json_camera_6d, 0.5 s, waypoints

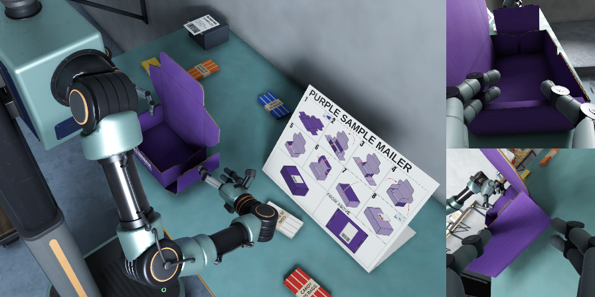R -24 65 1319, -50 -48 72, 73 21 65, 72, tips 0 -45 146, 12 44 147, -12 45 147. L -251 -101 1472, 60 77 -21, -80 54 -27, 49, tips 0 34 146, 12 -33 146, -12 -33 146. Base. Camera 1150, 0 -64 -77
{"right": {"position": [-0.024, 0.065, 1.319], "rotation": [0.469, -0.849, -0.244, 0.726, 0.212, 0.654], "gripper": 0.072, "thumb": [0.000, -0.045, 0.146], "index": [0.012, 0.044, 0.147], "middle": [-0.012, 0.045, 0.147]}, "left": {"position": [-0.251, -0.101, 1.472], "rotation": [0.093, -0.328, -0.940, -0.796, 0.543, -0.269], "gripper": 0.049, "thumb": [0.000, 0.034, 0.146], "index": [0.012, -0.033, 0.146], "middle": [-0.012, -0.033, 0.146]}, "base": [0.000, 0.000, 0.000]}

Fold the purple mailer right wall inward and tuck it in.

{"right": {"position": [-0.030, 0.062, 1.320], "rotation": [0.519, -0.830, -0.204, 0.697, 0.273, 0.663], "gripper": 0.086, "thumb": [0.000, -0.054, 0.146], "index": [0.012, 0.050, 0.147], "middle": [-0.012, 0.049, 0.147]}, "left": {"position": [-0.251, -0.097, 1.477], "rotation": [0.083, -0.321, -0.944, -0.791, 0.555, -0.258], "gripper": 0.051, "thumb": [0.000, 0.036, 0.146], "index": [0.012, -0.033, 0.147], "middle": [-0.012, -0.033, 0.146]}, "base": [0.000, 0.000, 0.000]}
